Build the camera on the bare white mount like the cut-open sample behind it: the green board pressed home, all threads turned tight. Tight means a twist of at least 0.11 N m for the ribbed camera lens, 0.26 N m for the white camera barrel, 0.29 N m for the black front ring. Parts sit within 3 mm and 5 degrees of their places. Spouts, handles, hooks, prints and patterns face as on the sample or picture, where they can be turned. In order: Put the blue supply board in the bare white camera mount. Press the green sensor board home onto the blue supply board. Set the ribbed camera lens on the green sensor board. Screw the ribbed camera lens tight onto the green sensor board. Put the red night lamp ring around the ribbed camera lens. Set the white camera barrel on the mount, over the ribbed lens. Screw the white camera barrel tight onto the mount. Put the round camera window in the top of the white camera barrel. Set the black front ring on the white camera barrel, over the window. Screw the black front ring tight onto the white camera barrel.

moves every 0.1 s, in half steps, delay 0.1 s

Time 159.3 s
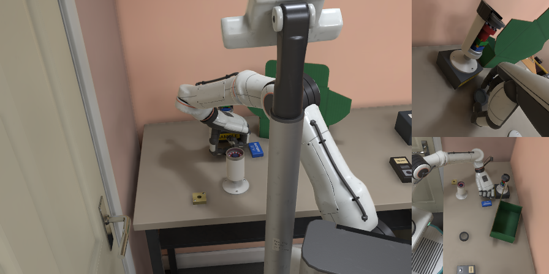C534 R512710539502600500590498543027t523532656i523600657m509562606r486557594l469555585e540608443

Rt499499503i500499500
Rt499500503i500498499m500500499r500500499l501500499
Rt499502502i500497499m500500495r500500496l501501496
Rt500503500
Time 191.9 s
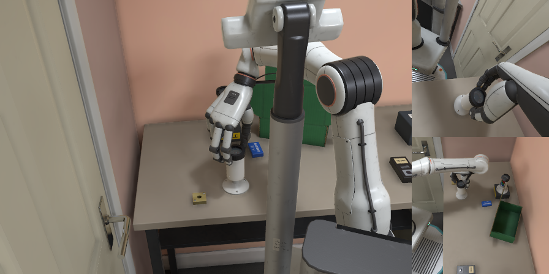C534 R513677494500600501434501425067t521522677i534610678m509611678r486557594l470555585e564593427

R502498498498504500500
R502498498500506500500t500505500i500496500m500495500
Rt500505500i500494500m500494500
R502498496500504500500t501500500i500494500
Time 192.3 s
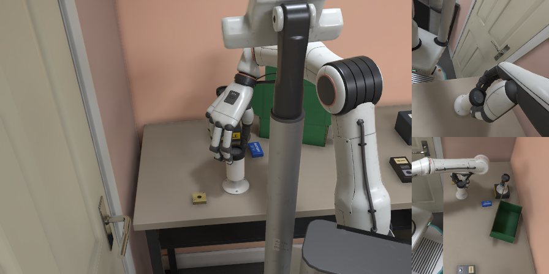C534 R513677494500600500432501427058t521527677i534606678m509606678r486557594l470555585e564593427

R500500498500508500500t501499500i500495500m500494500
R500498498500520502500t501506499i500498499m500498499
R502498498500536502500t502520496i499494498m500494497r500501497l500501497
R504498500500560500500t502531493i498489497m500489496r500500496l501500496
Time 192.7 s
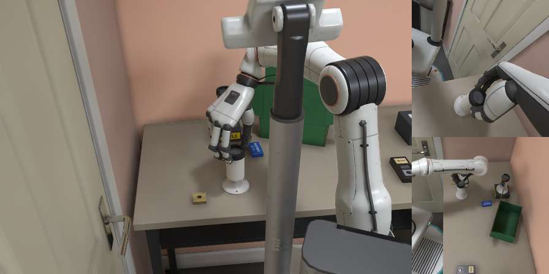C534 R513677494500600500424500435054t521526677i534602678m509602678r486557593l470555585e565593425

R502498500502578500500t503532493i498486498m500487496r500500496l501501496
R502496498502586500500i498485497m500486496r500500496l501501496
R502496498504588502500t502530493r500500496l501501496
R502496498504584502500r500501496
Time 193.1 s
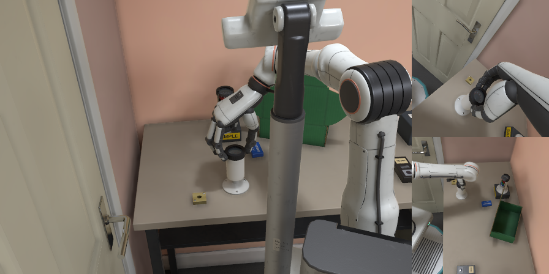C534 R513677494501600498401501488051t521529676i534602678m509602677r486557588l470557579e570589411

R502494498504576500500r500501496l500501497
R502494500504572500500r499501496l500501497
R502494500504564500500
R502494500504558498500r499501497l500501497
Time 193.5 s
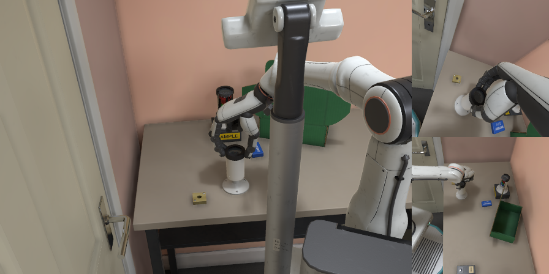C534 R513677494500600498410501544051t521529676i534602678m509602678r486558583l470558575e575588393

R502494500504552498500
R502494500504548500500
R502494500504546500500r500502498l500501499
R500494500502544498500
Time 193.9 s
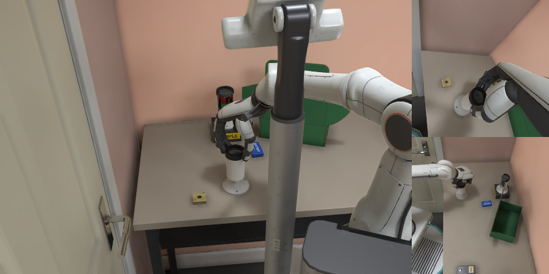C534 R514678494500600499434501575051t521529676i534602678m509602678r486558581l469559573e579589383

R500494500502542498500
R502494500502542500500r500502499
R502494500502542500500
R500494500500544498500
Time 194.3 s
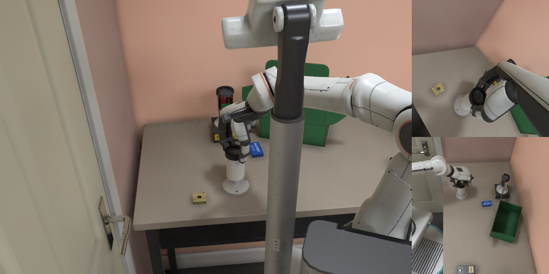C534 R514678494499600500461500592051t521529676i534602678m509602678r486561579l469560572e583590381

R500494500500550498500
R502494500500554498500
R502494500500558498500
R502494500500572498500
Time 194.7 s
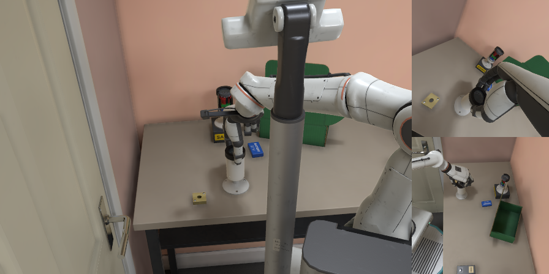C534 R514678494500600500498500600051t520529676i533602678m509602678r486561579l469560572e584589384

R502494500500586498500
R502496500500596498500
R502496500500602498500
R504496500498606498500
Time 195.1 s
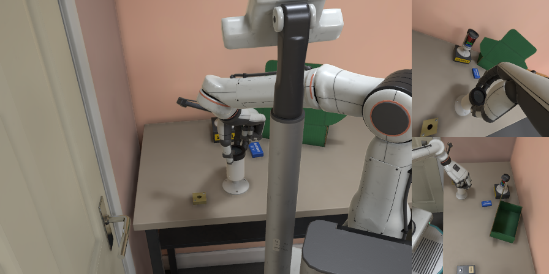C534 R514678494499600501560500580051t520529676i533602678m509602678r486561579l469560572e575588396

R504496498498606498500
R504496498498608498500
R504498498496608498500
R504498496496606500500
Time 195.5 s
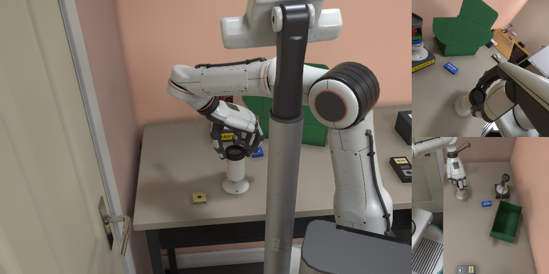C534 R514677494499600502599500514051t520529676i533602678m509602678r486561579l469560572e557591413

R504498496496608500500
R504498496496602500500
R504498496498594500500t503528493i499487497m499488496
R504498496498574502500t501513498i500494499m500495498
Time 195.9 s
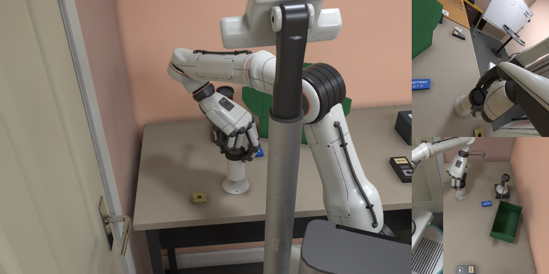C534 R514677494500600501581500441051t520529676i533601678m509601678r486561579l469560572e548597428

R504498496496556502500t501500500i500501500m501500500
R502498496496530502500t501499500m500501500
R502498496498506502500t501499500i500503500m500502500
R502500496498496502500t502499500i500503500m500502500
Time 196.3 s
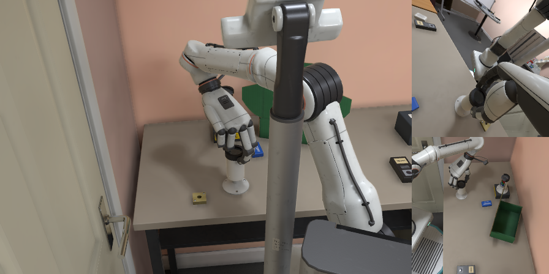C534 R514677494500600500557500418055t519526677i534602678m509603678r486561579l469560572e548600434

R500500496498494500500t502498500i500504500m500504500
R500500496500484500500t502496500i500506500m500507500r500498506l501497504
R500500496500468500500t502496500i500505500r500498505l500498504
R502498498500446500500t501498500r500497510l501497508
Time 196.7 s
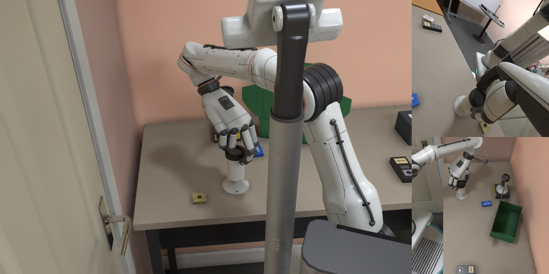C534 R514677494500600500565500424064t521522677i534608678m509608678r486560582l469558575e548600434

R502496500500426500500r500499506l501499504
R502496498500410500500t500501500r499500505l501500502
R502496498500398500500r500500503l500500502
R500496498500394500500r500500503
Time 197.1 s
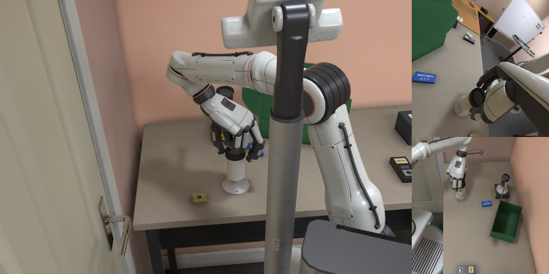C534 R514677494500600500596500473067t522521677i534610678m509610678r486558590l470556580e549596426

R500496500500392500500r500500503l500500502
R500496500502394500500r500499502l501500502
R502496500502392500500r500499502l501500502
R502496500502394500500
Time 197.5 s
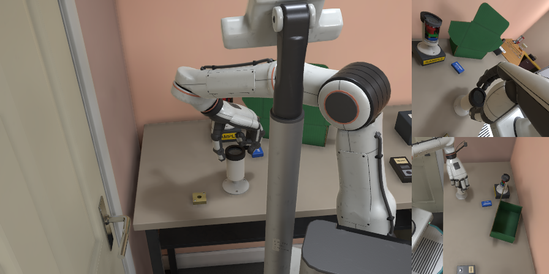C534 R514677494500600499586500551067t522522677i534610678m509610678r486558593l469556583e560590409

R500498500502398502500l500499502
R500498498502406502500
R502496498502416502500
R502496498500422502500
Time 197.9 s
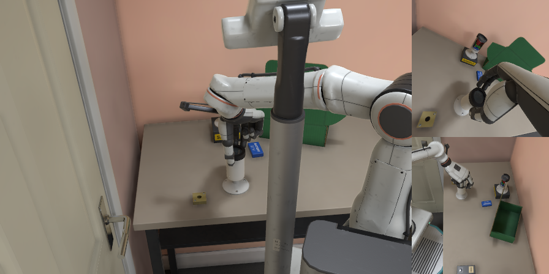C534 R514678495501600499528501596067t522522677i534610678m509610678r486557594l469555585e578588393

R502498500500434504500
R504498500502444504500
R504498500502448504500
R502496500502452504500
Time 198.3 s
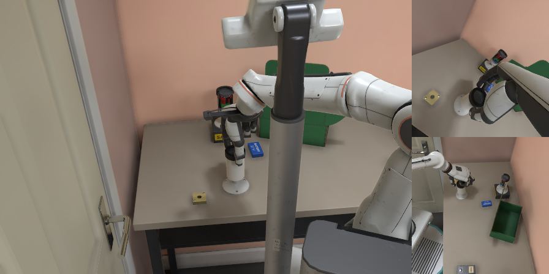C534 R514678495501600499479501598067t522522677i534610678m509610678r486557594l469555585e584589384

R504498500500456502500
R504498500500458502500
R502498502500458502500
R502498502500458502500
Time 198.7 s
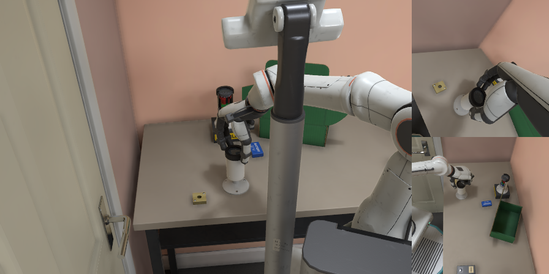C534 R514677494501600500447501585067t522522677i534610678m509610678r486557594l469555585e583590381

R502498500498458502500
R502498500498456504500
R502498500498452504500
R502500500498448502500
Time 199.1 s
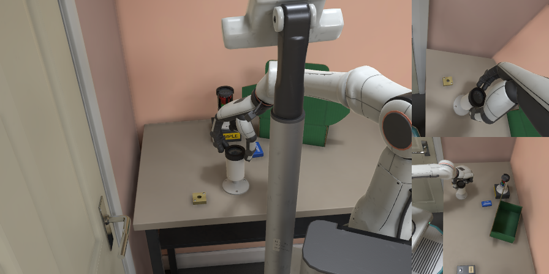C534 R513677495501600501422500562067t522522677i534610678m509610678r486557594l469555585e579589384

R502500500498446502500
R502500500498440502500
R500500498498432502500
R500500498496426502500
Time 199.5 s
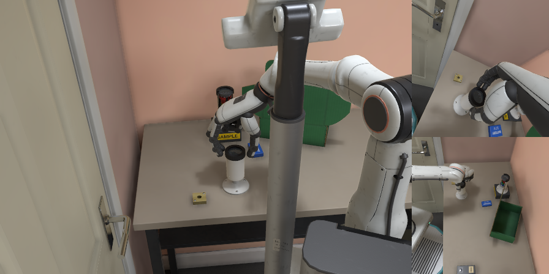C534 R513677495501600501403500522067t522522677i534610678m509610678r486557594l469555585e575588394

R502500498496420500500
R502500498496420500500
R500500498496436500500
R500500498496454500500
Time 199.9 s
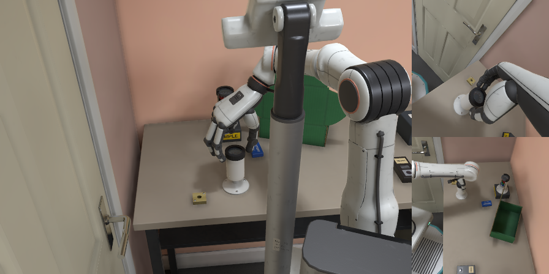C534 R513677494500600502406500465067t522522677i534610678m509610678r486557594l469555585e570589412

R502500498496476500500
hold
hold
Rt500501500m500499500
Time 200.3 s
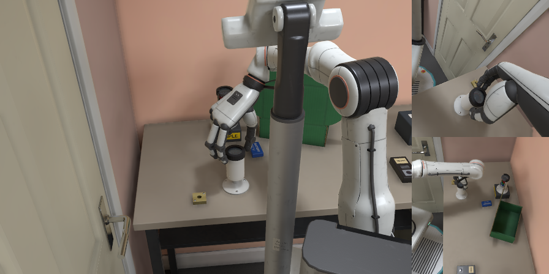C534 R513677494500600500413500451067t522522677i534610678m509610678r486557594l469555585e567591419

R502498498498502498500t500505500i500495500m500495500
R502498498500504498500
R500498498500506500500t500505500i500495500m500495500
Rt500504500i500495500m500495500
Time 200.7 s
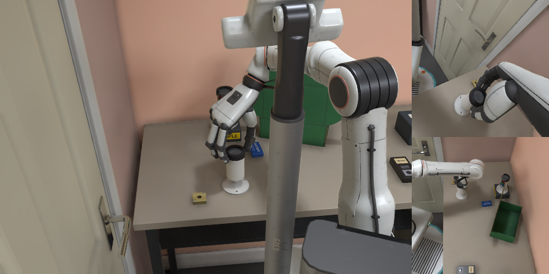C534 R513677494501600500412500452058t522526677i534606678m509606678r486557594l469555585e567591419

R502498498500504500500t500499500i500495500m500495500
R502498498500508500500i500495500m500495500
R502498498500522500500t500505499i500498500m500498499l501500499
R502498500502538500500t501518497i499494498m500493497r500501496l501501497
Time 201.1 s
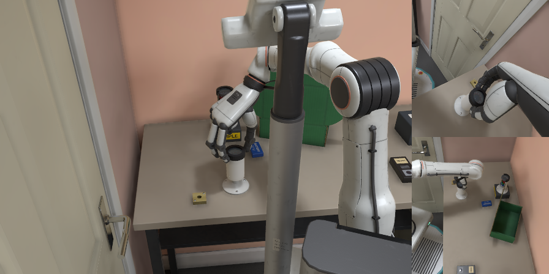C534 R513677494501600499409500458055t521525677i534601678m509602678r486557594l469555585e568590418

R504498500502558500500t502529494i498488497m499488496r500500496l501501496
R504496500502576500500t502530493i498486497m499486496r500500496l501501496
R502496500504580500500t502530493i498485497m499485496r500500496l501501496
R502496500504578500500r500500496
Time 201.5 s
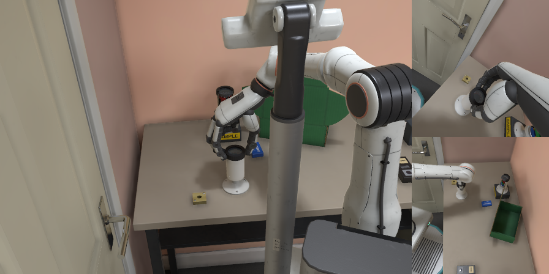C534 R513678494501600498400501504051t522529676i534602678m508601677r486557590l470556581e571588406

R502496500504572500500r500500496l500501497
R502494500504564500500r500501496l500501497
R502494500504556500500
R502494500504550500500r499501496l500501497
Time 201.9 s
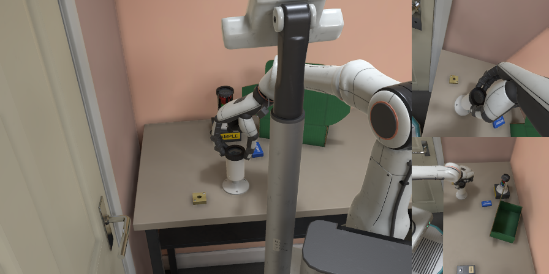C534 R513678494500600498415501553050t522529676i534601678m508601678r486558585l470558576e576588390

R504494500504548498500
R502494500502546498500t501530493r499501497l500501497
R502494500502544500500
R502494500502542500500r500502498
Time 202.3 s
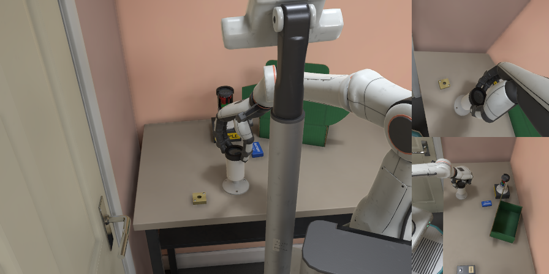C534 R513678494500600499439501579050t522529676i534601678m508600678r486559581l469559573e580589383

R502494500502544500500
R502494500500544498500
R502494500500546498500
R502494500500550500500
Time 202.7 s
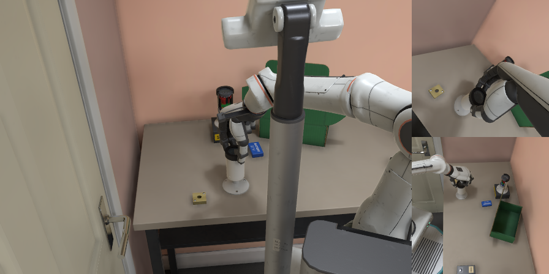C534 R514678494500600499468501595050t521529676i534601678m508601678r486560580l469559572e584590382

R502494498502552500500
R502494498502562498500
R504496500500576498500
R504494500500578498500
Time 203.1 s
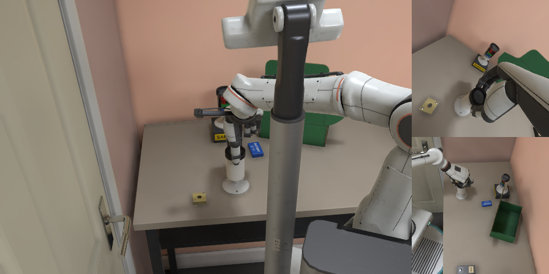C534 R514678494499600500512500599050t521529676i534601678m508601678r486560580l469559572e584589386

R502494498500570498500
R502496498498558498500
R504496498498544498500
R504496498498538498500
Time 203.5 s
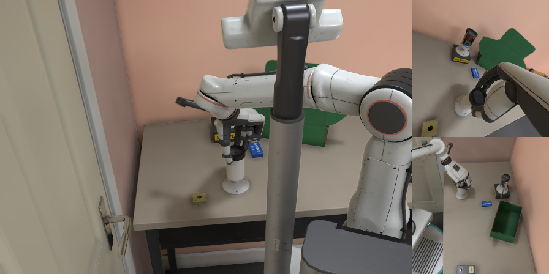C534 R514678495499600500557500582050t520529676i534601678m508601678r486560580l469559572e574588397

R504496498498536498500
R504496498498536498500
R504496498500536498500
R504496496500534500500
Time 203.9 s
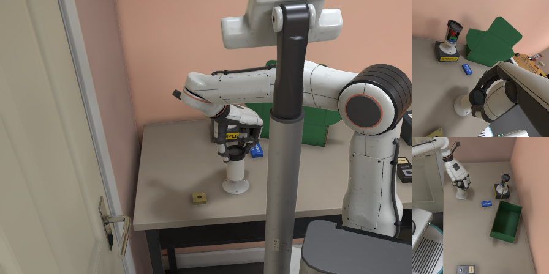C534 R514678494500600500577500563050t521529676i534601678m508601678r486560580l469559572e567588403

R504496496500536500500
R504496496498536498500
R504496496498536498500
R504496496498536500500
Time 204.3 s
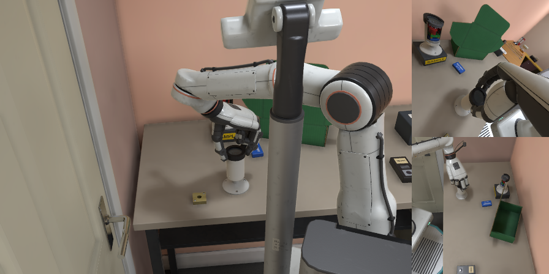C534 R514678494500600500591500541050t520529676i534601678m508601678r486560580l469559572e561589409

R504496496500536500500
R504496496500538500500
R504496494498538500500t508530493r499501499
R504496492498534500500t511530494
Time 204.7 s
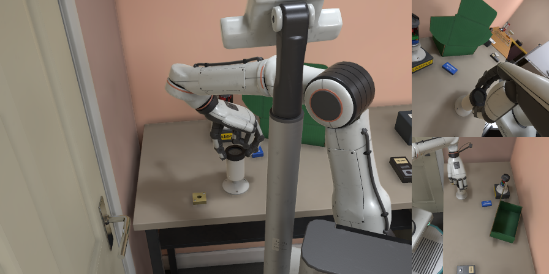C534 R514678495500600501599500516050t515529676i534599678m509601678r486560580l469559572e556591414

R502498498500490500500
hold
hold
hold
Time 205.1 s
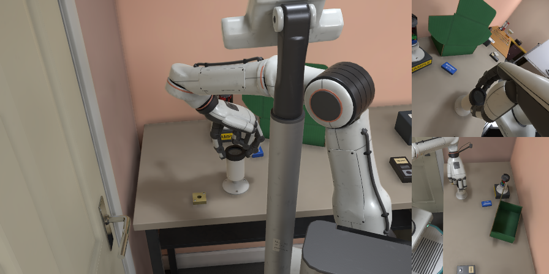C534 R514678494500600501598500518050t520529677i534600678m508601678r485561580l469559572e555591414

R502498500
R502498498500504500500
R502498496500512500500
R502498494500520500500
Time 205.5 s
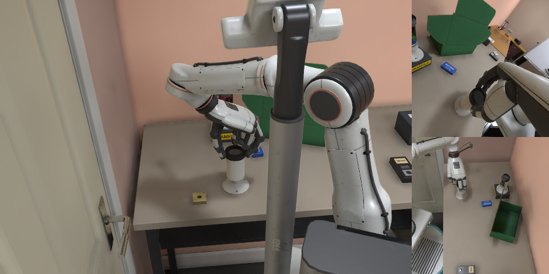C534 R514678494500600501599500516050t520529677i534600678m508601678r485561580l469559572e555591415

R502498494498522500500t508530493
R504498494498520500500
R502498498502494500500
Rt513530493i497486497m499485495
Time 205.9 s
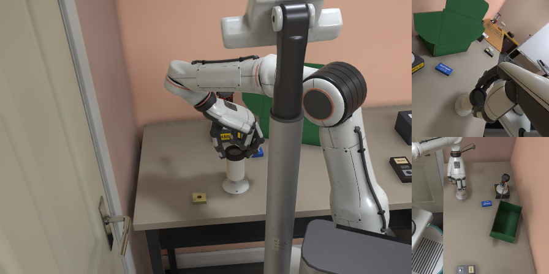C534 R514678495500600501600500506050t516529676i535600678m509601678r485561580l469559572e553592417

R502498496500498500500
hold
hold
Rt506517497i498492498m500492497
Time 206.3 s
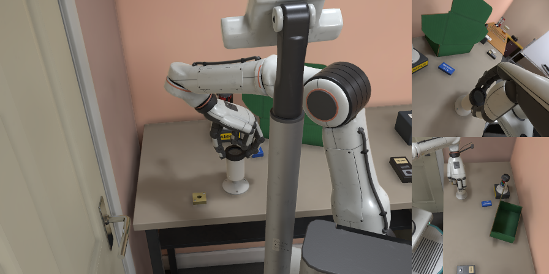C534 R514678494500600501599500511050t519529676i534600678m509601678r485561580l469559572e554592416

Rt501502500i500499500m500499500l500500501
Rt500499500i500501500m500501500l500500501
Rt500499500i500501500m500501500l501500500
Rt501498500i500502500m500502500l501500500
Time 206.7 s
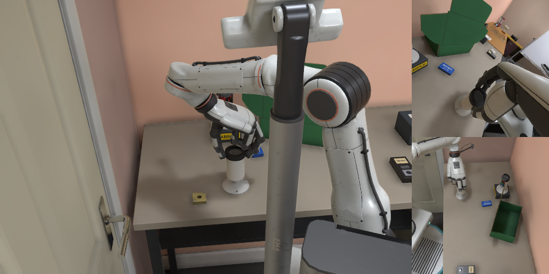C534 R514678494500600501599500511054t518527677i535602678m509603678r485561580l468559573e554592416

Rt501498500i500502500m500502500
Rt502493500i499509500m500508500r500499502l500499502
Rt502492500i499511500m500510500r501497509l500500505
Rt502494500r500499507l501499506
Rt501498500i500503500r500499504l501499504
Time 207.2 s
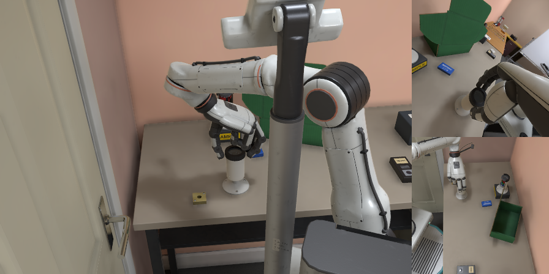C534 R514678494500600501600500510068t520521677i534610678m509610678r486559582l468558575e554592416

Rt501500500r500500503l502497505
Rl501497504
R502494498r500501504l501498504
R502484498r500500503l500500503
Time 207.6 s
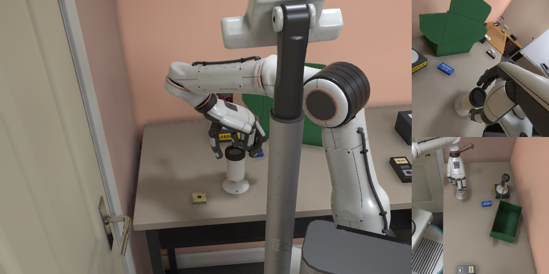C534 R514678494500600501600500510073t521519677i534613678m509614678r486558589l470556581e554592416

R502470496500494500500r500500503
R504456494498484500500
R509450490498474500500r500499502
R509454489500470500500
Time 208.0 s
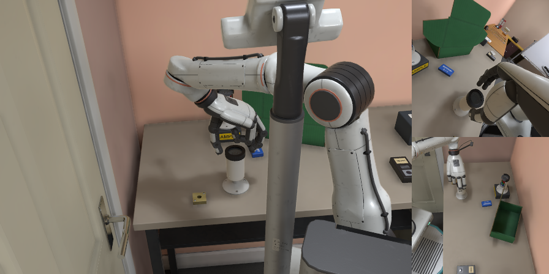C534 R514672494500600500599500515073t521519677i534613678m509614678r486558592l469556584e556591414

R509460487500468500500
R509462487500466500500
R509466489500466500500
R509468489500468500500
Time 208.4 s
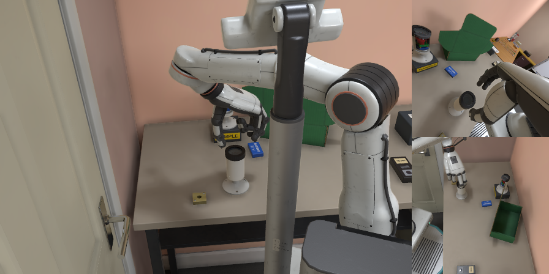C534 R516663491499600500592501539073t521519677i534613678m509614678r486557594l469556584e564589406

R507472488500474500500
R507480490500482500500
R504488494500490500500
hold
